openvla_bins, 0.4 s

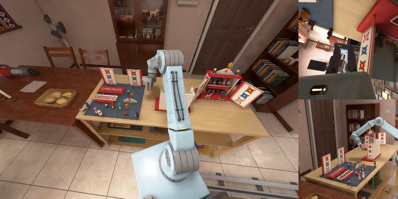R 14 -85 808, -9 95 29, 88 -6 48, 20. Base. Head -19 49. Camera 710, 0 -66 -76

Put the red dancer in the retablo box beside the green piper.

112 130 128 135 101 114 103 128 128 128 128 128
